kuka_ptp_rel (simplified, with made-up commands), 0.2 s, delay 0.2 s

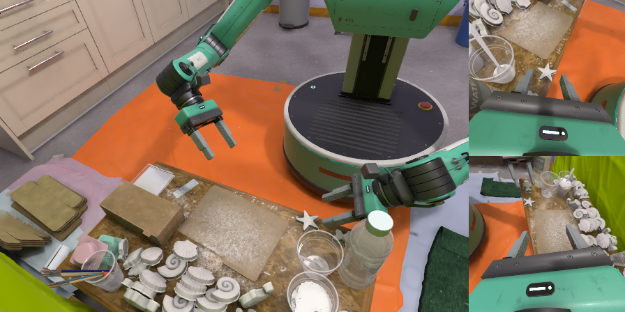R joints 14 43 -11 106 -96 69 -73, 570 -258 487, 32 73 -60, 93 -13 34, 78. L joints 18 15 -28 97 57 -69 133, 569 17 385, 21 -74 -64, -96 -27 -1, 58. Torso joints 237. Camera 977 51 963, -59 -39 -71, -46 88 -11

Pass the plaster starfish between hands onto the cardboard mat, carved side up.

; hold
